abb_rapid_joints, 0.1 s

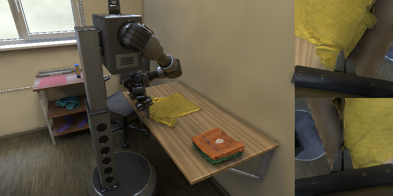R joints 56 -18 -139 110 -84 -58 -35, 221 -34 25, 32 7 -95, 95 1 32, 3. L joints 43 20 -120 118 -67 -93 -82, 258 152 25, 52 -8 -85, -85 -4 -52, 3. Torso joints 841. Base. Camera -239 -1057 723, 36 81 -45, 91 -41 -1
T_ROB_R: MoveAbsJ [55.5,-17.5,-138.6,109.6,-84.1,-57.9,-34.9], vmax, fine, tool0;
T_ROB_R: g_MoveTo 2.5;
T_ROB_L: MoveAbsJ [42.5,20.3,-120.3,117.8,-67.3,-92.9,-82.1], vmax, fine, tool0;
T_ROB_L: g_MoveTo 2.6;
Set_torso [840.8];
Set_base [0.0,0.0,0.0];

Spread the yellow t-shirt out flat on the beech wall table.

T_ROB_R: MoveAbsJ [55.8,-16.9,-138.3,110.0,-83.1,-57.6,-36.1], vmax, fine, tool0;
T_ROB_R: g_MoveTo 31.5;
T_ROB_L: MoveAbsJ [42.1,21.0,-119.5,118.4,-67.1,-93.2,-83.3], vmax, fine, tool0;
T_ROB_L: g_MoveTo 31.6;
